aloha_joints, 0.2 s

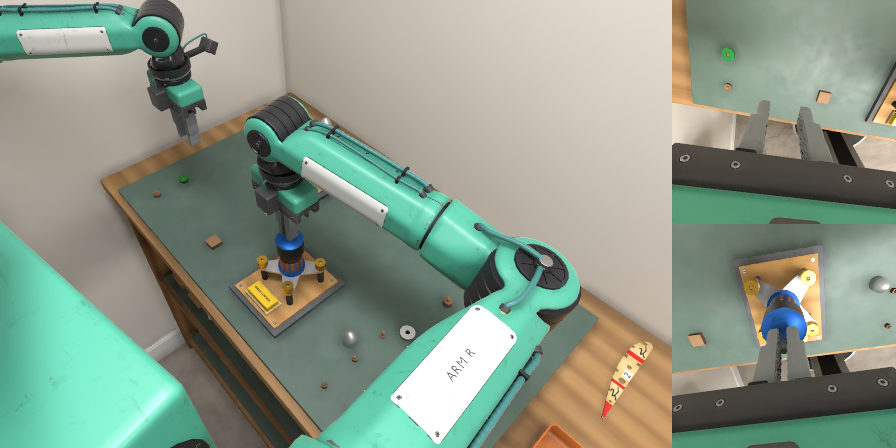R joints 83 10 -82 102 85 -98 100, 481 71 173, 0 0 -100, -16 -99 0, 7. L joints 106 66 -102 113 97 -90 -143, 520 358 216, 0 0 -100, -15 -99 0, 29. Torso joints 678. Base. Camera 109 -305 769, 54 40 -74, 61 -79 1
[1.847, 1.156, -1.774, 1.969, 1.686, -1.572, -2.495, 0.26, 1.454, 0.168, -1.435, 1.778, 1.477, -1.710, 1.753, 0.06, 0.678, 0.000, 0.000, 0.000]

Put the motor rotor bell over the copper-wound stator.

[1.847, 1.156, -1.774, 1.969, 1.686, -1.572, -2.495, 0.26, 1.450, 0.169, -1.438, 1.779, 1.474, -1.707, 1.754, 0.00, 0.678, 0.000, 0.000, 0.000]
